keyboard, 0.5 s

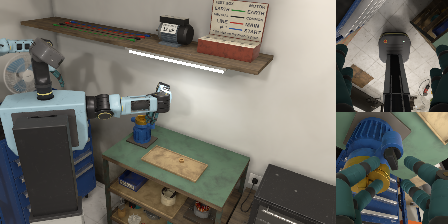R -75 858 1540, -34 94 -6, 17 -1 -99, 30, tips 19 -22 131, 19 24 131, -19 21 131, -19 -21 131. L -633 622 1480, 0 100 0, 97 0 24, 112, tips 19 66 131, 19 -66 131, -19 -66 131, -19 66 131. Base. Camera 1038, 2 46 89, 100 -4 0

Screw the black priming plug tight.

R> a1 r8 q1 index 0 -1 -1
